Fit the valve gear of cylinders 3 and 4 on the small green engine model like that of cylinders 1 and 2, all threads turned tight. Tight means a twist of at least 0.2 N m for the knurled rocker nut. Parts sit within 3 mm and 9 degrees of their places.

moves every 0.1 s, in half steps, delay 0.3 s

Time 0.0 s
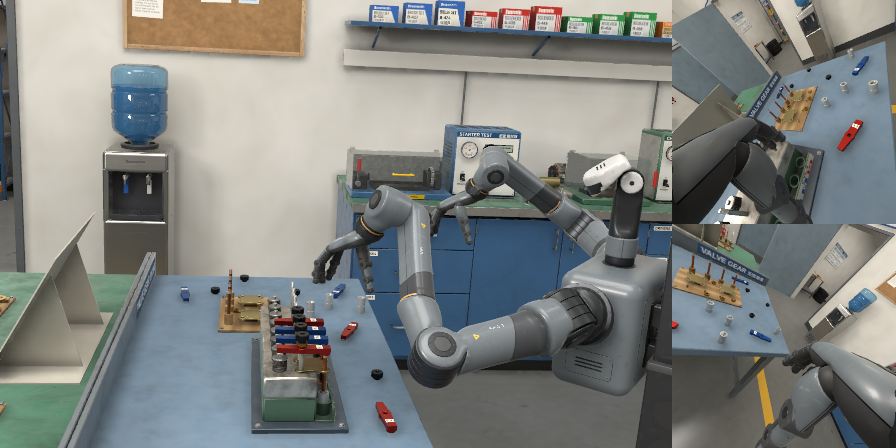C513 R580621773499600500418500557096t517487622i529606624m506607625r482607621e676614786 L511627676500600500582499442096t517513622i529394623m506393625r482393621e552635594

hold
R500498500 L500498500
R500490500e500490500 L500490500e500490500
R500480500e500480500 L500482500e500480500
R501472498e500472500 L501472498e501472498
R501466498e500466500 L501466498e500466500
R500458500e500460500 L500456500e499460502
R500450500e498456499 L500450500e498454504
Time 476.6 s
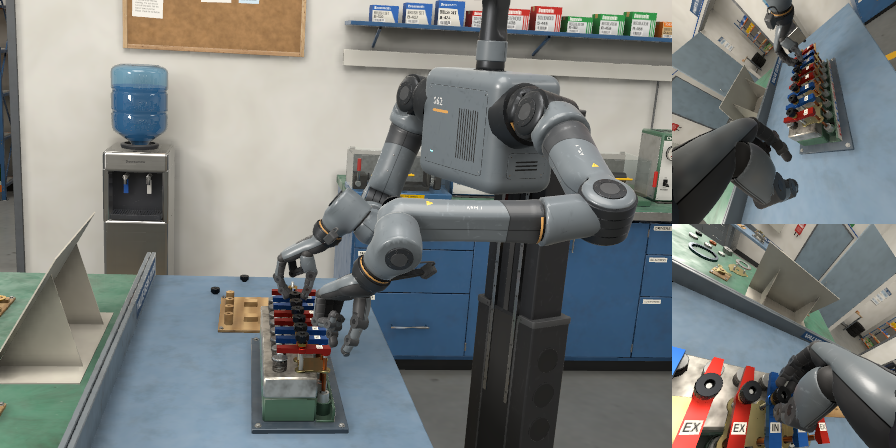C513 R483628660500600501404500528021t512527623i525564624m506566625r486542556e528596740 L506619566487599489566500425013t516474623i525433625m506457574r487460567e611557570

R502500501498410499500t503500500r500498507
R502500501498410499500t503501500r500499506
R500500500498414499500i500501500r500500504
R497498501498444499500
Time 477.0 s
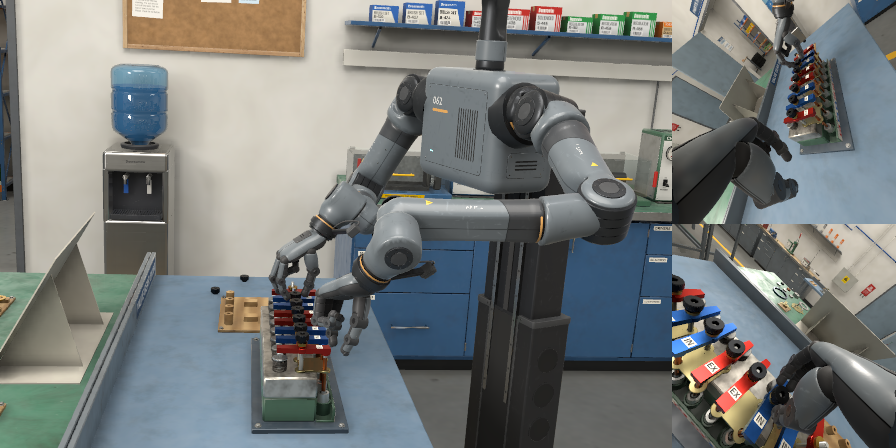C513 R484628661500600501407501464026t514525623i525567624m506568625r487541560e519588759 L506619566487599489566500425013t516474623i525433625m506457574r487460567e611557570

R497498501498478499500r500500501
Rr500500501
hold
hold
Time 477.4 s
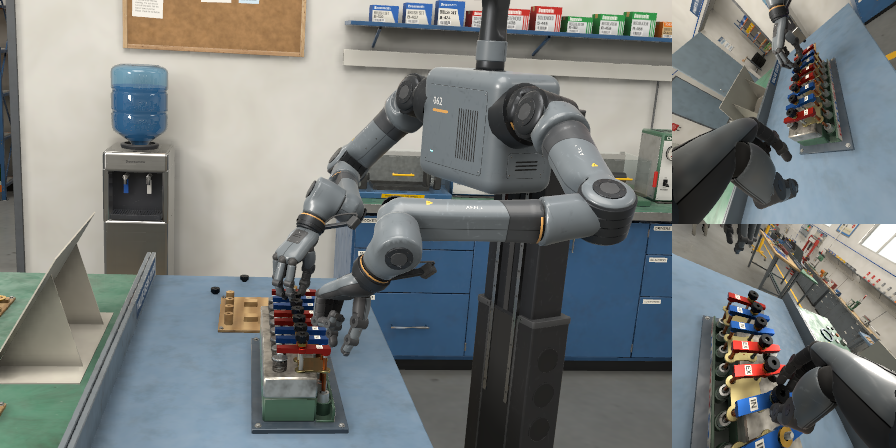C513 R484628661500600501441501419026t516525623i525568624m506568625r487540566e510575770 L506619566487599489566500425013t516474623i525433625m506457574r487460567e611557570

hold
R500500500
R502500501
hold
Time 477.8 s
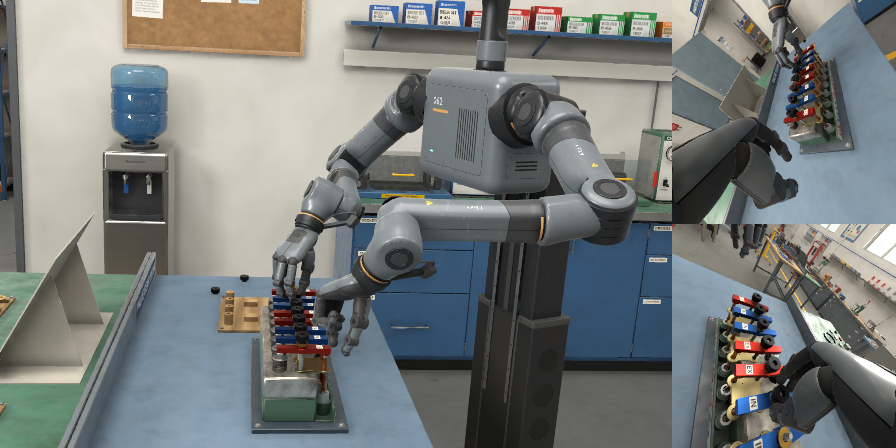C513 R484628661500600501443501418026t516526623i525568624m506568625r487540567e510575770 L506619566487599489566500425013t516474623i525433625m506457574r487460567e611557570

hold
hold
Rt500504500i500496500m500495500
hold
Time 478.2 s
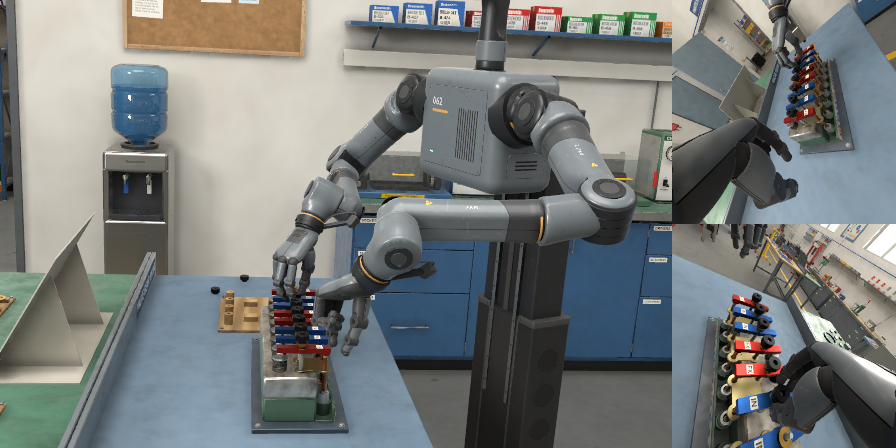C513 R484628661500600501443501418026t516526623i525568624m506568625r487540567e510575770 L506619566487599489566500425013t516474623i525433625m506457574r487460567e611557570

Rt500504500i500496500m500495500
Rt500503500i500501500m500499500
Rt501504499i500497499m500497499
Rt502519494i499490497m500490496r500500498
Rt504532486i499482494m500483492r500500497
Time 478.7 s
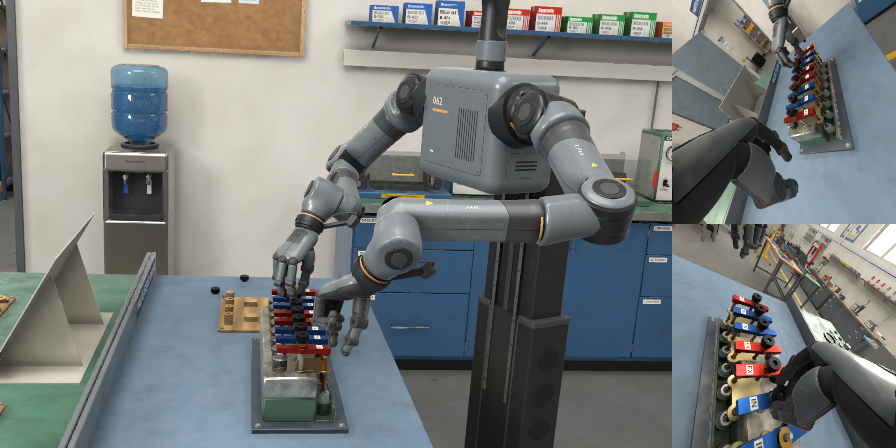C513 R484628661500600501443501418020t516529623i525566625m506564625r487540567e510575770 L506619566487599489566500425013t516474623i525433625m506457574r487460567e611557570

Rt505536482i498480492m500481490
R500500500500514500500t505536483i498480493m500481491r500500497
R501500498500542500500m500481491r500500497e524534479
R501500498500566500500
R501500498500574500500t508533484i499483493m500482491r500500497
R500500500502574501500t510531487i499486495m500483492
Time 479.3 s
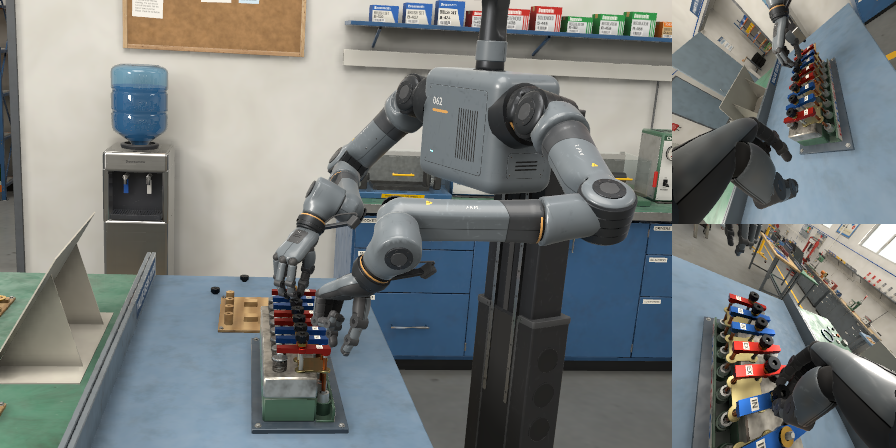C513 R484629661500600501436501423015t515532623i525563624m506563624r487540563e511576770 L506619566487599489566500425013t516474623i525433625m506457574r487460567e611557570

R497500501502576501500t512528489i499487496m500484493r500501497e536544433
R500500500500576500500t513526490i499487496m500486494
R501500498502574501500t514525491i499488496m500487495r500501498
R503500495502560501500t514524491m500492496r500501498
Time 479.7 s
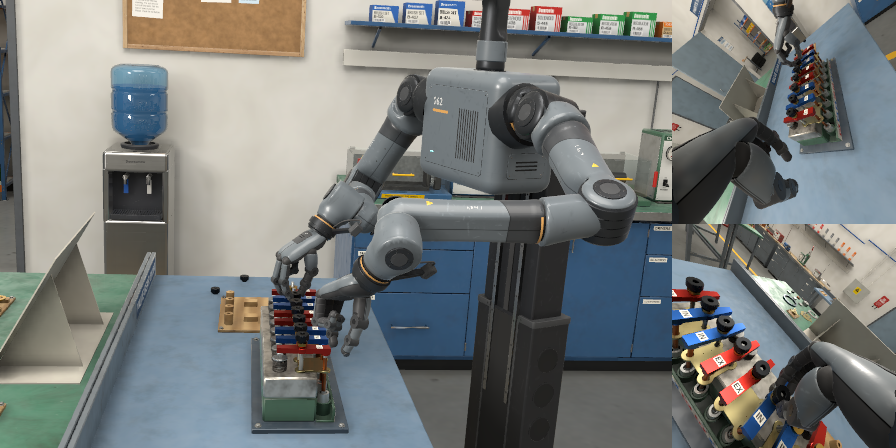C513 R484628660501600501406501467014t509532622i525562624m506562624r487541560e520588760 L506619566487599489566500425013t516474623i525433625m506457574r487460567e611557570

R503498490500530500500t513521492m500497498
Rt513520493m500498499r500501499
L501500498
R500498491 L501500498
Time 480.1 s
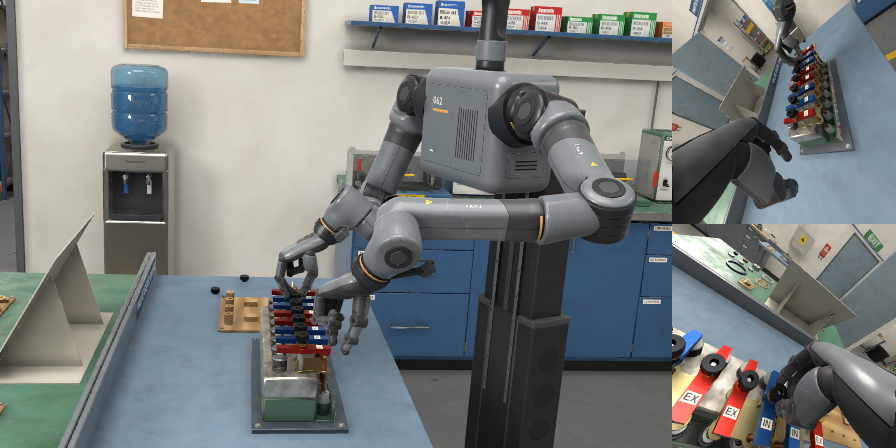C513 R484628661500600501401500515011t512533622i525565625m506557623r487542557e527595745 L506619566487599489566500425013t516474623i525433625m506457574r487460567e611557570

Rt507511497i499492498m500498499
Rt500501500i500499500m500499500
Rt499499500i500501500m500501500
R499500493t500499500i500501500 L498502499
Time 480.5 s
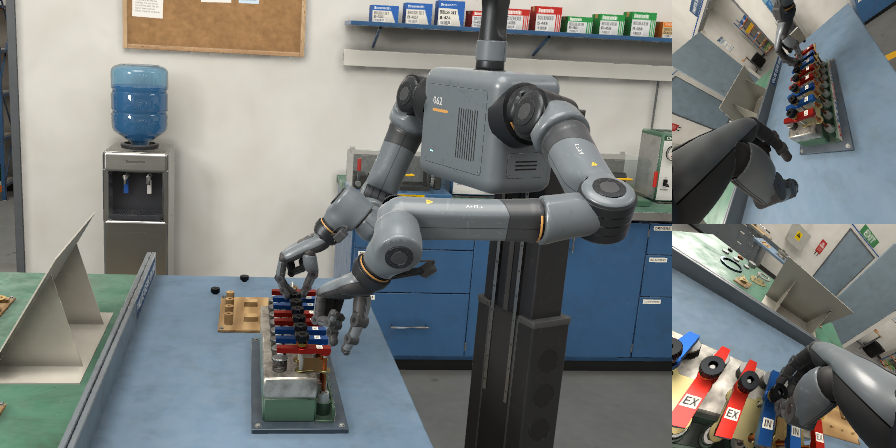C513 R484628661501600501401500516013t513533622i525565625m506558623r486543556e528595744 L506619566487599489566500425013t516474623i525433625m506457574r487460567e611557570

Rt501499500i500502500m500502500
Rt501498500i500503500m500503500
Rt501496500i500504500m500505500
Ri500502500
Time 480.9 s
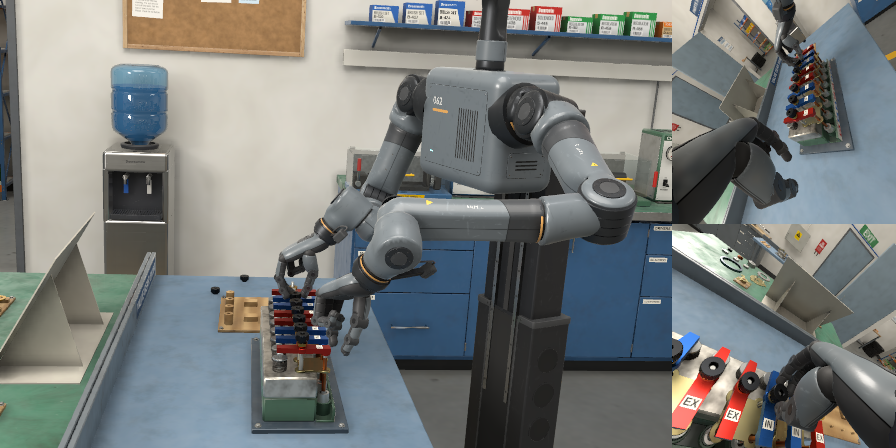C513 R484628661501600501401500516016t511530623i525567625m506559623r486543556e527595744 L506619566487599489566500425013t516474623i525433625m506457574r487460567e611557570

Rt500498500i500499500
hold
R500498500500482500500t500501500
R500498500500446500500m500500499e470478556
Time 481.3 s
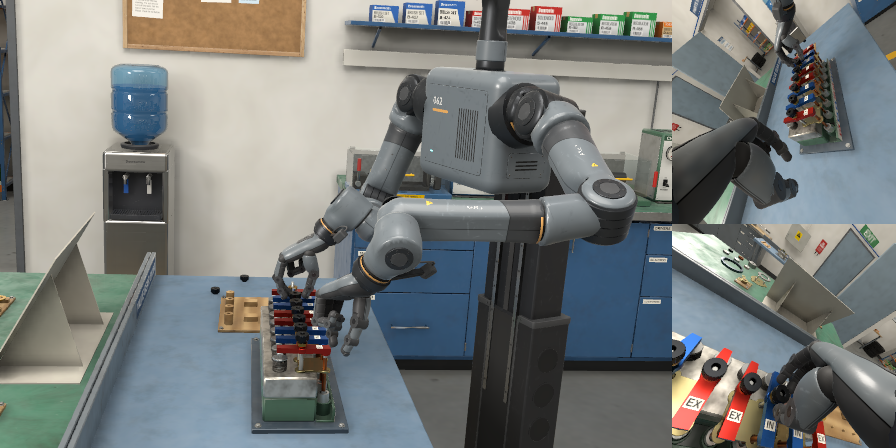C513 R484628660501600501401501516024t512527623i526570625m506564623r486543556e527595744 L506619566487599489566500425013t516474623i525433625m506457574r487460567e611557570

R501500503500420500500m500499499
R500498504498410499500
R500498504499408497500e450440582
R501498503499408497500m500499500
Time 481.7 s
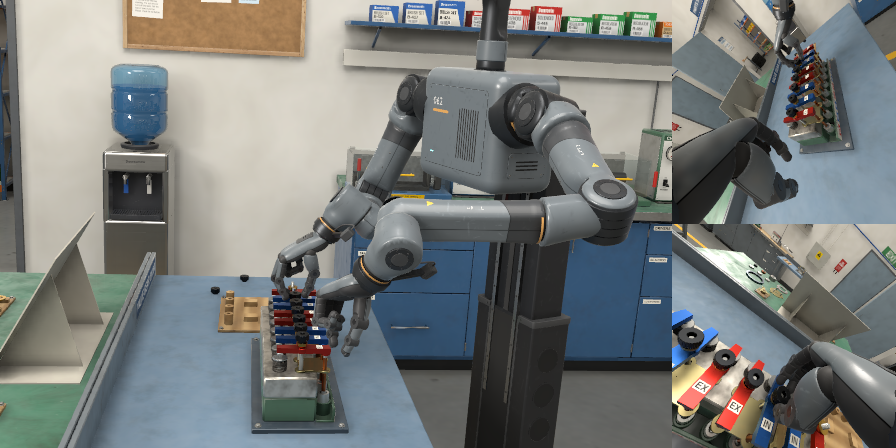C513 R484628660500600501401500489023t512527623i525568625m506565623r486543556e524593749 L506619566487599489566500425013t516474623i525433625m506457574r487460567e611557570

R502500501498408499500
R500500500498408499500
R500500500498426499500m500498501
R500500500498464499500
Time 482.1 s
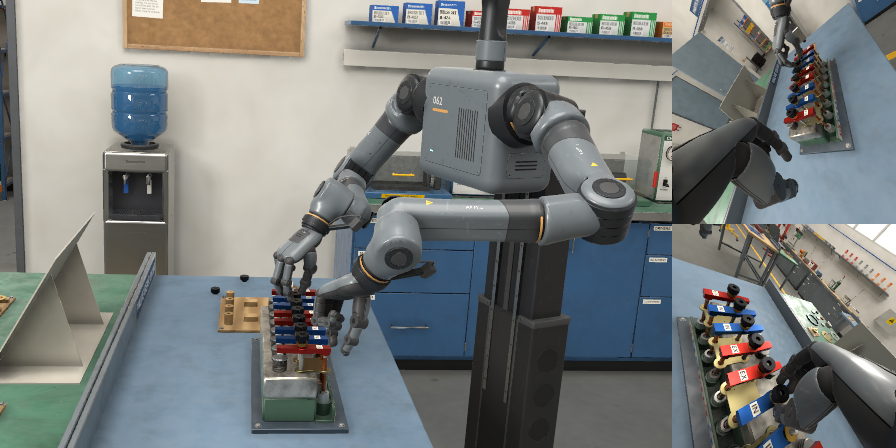C513 R484628661500600501430501429022t512528623i525568625m506564623r486543556e514581766 L506619566487599489566500425013t516474623i525433625m506457574r487460567e611557570

Rm500498500
hold
hold
Rt505503501i499493499m500502501r500498511
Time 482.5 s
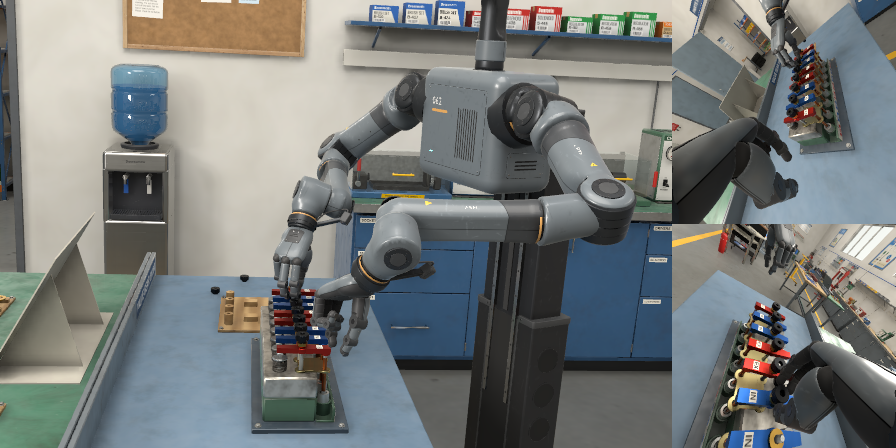C513 R484628661500600501466500406022t512527623i525568625m506563624r486543556e504568772 L506619566488599489566500425013t516474623i525433625m506457574r487460567e611557570

hold
Rt504504501i499494500
Rt501505499i500497499m500498499r500500502
Rt502520493i499489496m500491496r500500498
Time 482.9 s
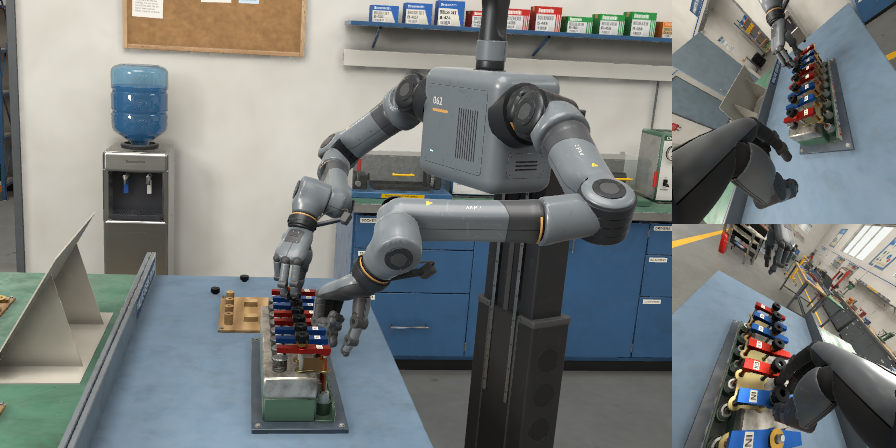C513 R484628661500600501466501406020t515529623i525566625m506564624r487541562e504568772 L506619566487599489566500425013t516474623i525433625m506457574r487460567e611557570

Rt504533485i499482493m500484493r500500497
R500500500500510500500t505533485i498481493m500484493r500500497
R501500498500534500500t504525490i499485495m500488496r500500497e523530494
R504498497500556500500t505526489i499484494m500488495r500500497
R502500496500564500500t507529487i499483493m500487494r500500497
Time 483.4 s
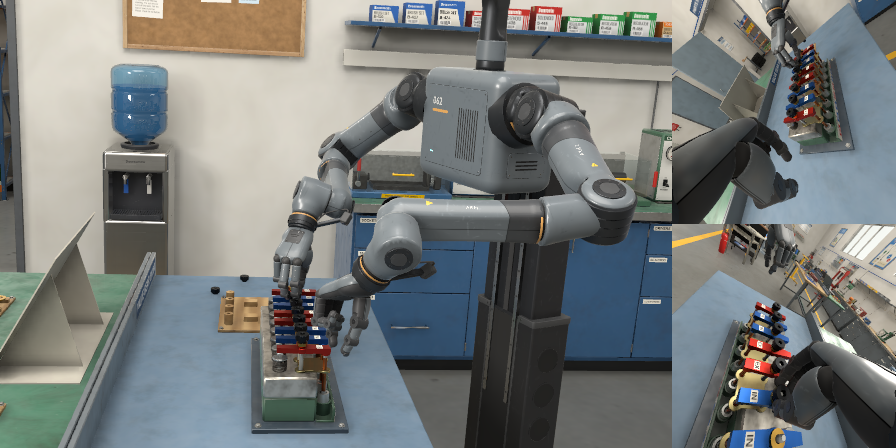C513 R484629661500600501466501406016t515532623i525564625m506563623r487541565e504568772 L506619566487599489566500425013t516474623i525433625m506457574r487460567e611557570

R502500496500564500500t509531486i499482493m500485493r500500497
R501498498502562501500t511532485e537550458
R499498497502564501500t512532486i499484495m500484493r500501497
R498498499502564501500i499486495
